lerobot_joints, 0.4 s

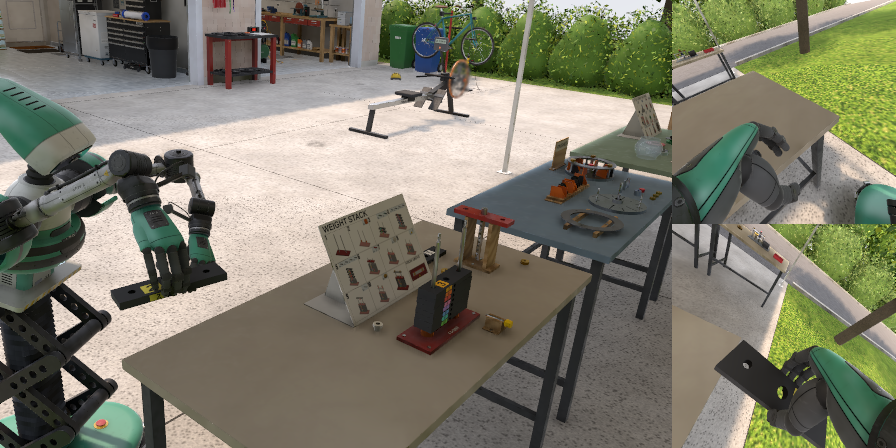R joints 130 40 -89 44 68 -89 39, 663 -444 382, 3 2 -100, 77 -63 1, 50, tips 15 13 124, 21 78 126, 4 77 126, -12 76 122, -28 73 109. L joints 106 56 -98 115 106 -44 14, 454 39 107, -30 -28 -91, -69 73 0, 48, tips 15 -16 124, 24 -79 125, 6 -79 125, -10 -40 66, -21 -39 60. Torso joints 185. Base. Camera 1136 -1373 907, -17 91 -37, 98 21 5
{"right_j1.pos": 130.4, "right_j2.pos": 39.9, "right_j3.pos": -89.4, "right_j4.pos": 44.2, "right_j5.pos": 67.9, "right_j6.pos": -89.5, "right_j7.pos": 38.5, "right_grip.pos": 52, "right_thumb_x.pos": 14.7, "right_thumb_y.pos": 13.1, "right_thumb_z.pos": 124.4, "right_index_x.pos": 21.1, "right_index_y.pos": 78.4, "right_index_z.pos": 125.5, "right_middle_x.pos": 3.8, "right_middle_y.pos": 77.4, "right_middle_z.pos": 125.7, "right_ring_x.pos": -12.3, "right_ring_y.pos": 76.2, "right_ring_z.pos": 122.5, "right_little_x.pos": -27.5, "right_little_y.pos": 73.5, "right_little_z.pos": 109.3, "left_j1.pos": 105.6, "left_j2.pos": 55.6, "left_j3.pos": -97.7, "left_j4.pos": 115.0, "left_j5.pos": 105.8, "left_j6.pos": -44.1, "left_j7.pos": 13.6, "left_grip.pos": 50, "left_thumb_x.pos": 14.7, "left_thumb_y.pos": -15.8, "left_thumb_z.pos": 124.1, "left_index_x.pos": 23.6, "left_index_y.pos": -78.7, "left_index_z.pos": 125.1, "left_middle_x.pos": 6.4, "left_middle_y.pos": -78.5, "left_middle_z.pos": 125.1, "left_ring_x.pos": -9.7, "left_ring_y.pos": -40.1, "left_ring_z.pos": 66.2, "left_little_x.pos": -21.3, "left_little_y.pos": -39.2, "left_little_z.pos": 59.8, "t1.pos": 185.4, "forward.pos": 0.0, "left.pos": 0.0, "turn_left.pos": 0.0}

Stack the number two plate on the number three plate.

{"right_j1.pos": 130.7, "right_j2.pos": 39.6, "right_j3.pos": -89.4, "right_j4.pos": 44.0, "right_j5.pos": 67.9, "right_j6.pos": -89.9, "right_j7.pos": 38.5, "right_grip.pos": 36, "right_thumb_x.pos": 15.8, "right_thumb_y.pos": 53.1, "right_thumb_z.pos": 112.4, "right_index_x.pos": 20.6, "right_index_y.pos": 56.8, "right_index_z.pos": 121.3, "right_middle_x.pos": 4.4, "right_middle_y.pos": 63.9, "right_middle_z.pos": 121.8, "right_ring_x.pos": -11.8, "right_ring_y.pos": 69.1, "right_ring_z.pos": 121.3, "right_little_x.pos": -27.5, "right_little_y.pos": 73.3, "right_little_z.pos": 109.3, "left_j1.pos": 105.5, "left_j2.pos": 55.9, "left_j3.pos": -97.7, "left_j4.pos": 115.1, "left_j5.pos": 105.9, "left_j6.pos": -44.0, "left_j7.pos": 13.3, "left_grip.pos": 50, "left_thumb_x.pos": 14.7, "left_thumb_y.pos": -15.6, "left_thumb_z.pos": 124.1, "left_index_x.pos": 24.1, "left_index_y.pos": -78.6, "left_index_z.pos": 124.8, "left_middle_x.pos": 6.3, "left_middle_y.pos": -78.8, "left_middle_z.pos": 125.1, "left_ring_x.pos": -9.8, "left_ring_y.pos": -40.1, "left_ring_z.pos": 66.3, "left_little_x.pos": -21.0, "left_little_y.pos": -39.2, "left_little_z.pos": 59.9, "t1.pos": 185.8, "forward.pos": 46.7, "left.pos": 35.0, "turn_left.pos": 1.8}
